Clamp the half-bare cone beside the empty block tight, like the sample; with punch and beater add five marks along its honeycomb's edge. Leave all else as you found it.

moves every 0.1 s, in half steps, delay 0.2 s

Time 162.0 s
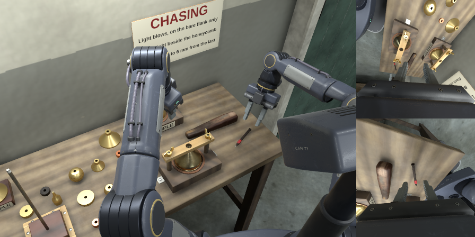C545 R565699444474591468578500438040e622637397 L491647406512593534420488559040e481618312

L499530568498438470500
L503536564497440469519
L507544562494438469500
L509548559491438470516
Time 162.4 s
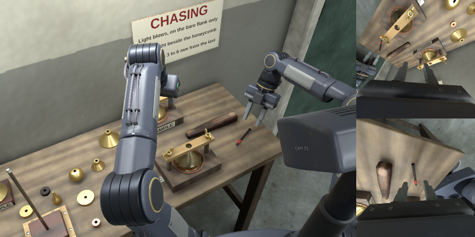C545 R565699444474591468578500438040e622637397 L489652421515591539402509517040e480618322

L514550555488438470500
L519550549488440470500
L524552543487440469500
L527554537484440469500
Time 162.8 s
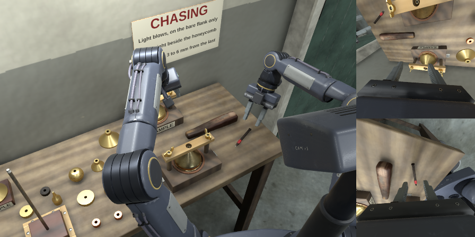C545 R565699444474591468578500438040e622637397 L491663434517590540409530471064e479619333

L530554529483442471500
L534550522481442472500
L537546515480442471500
L539546509477442468500
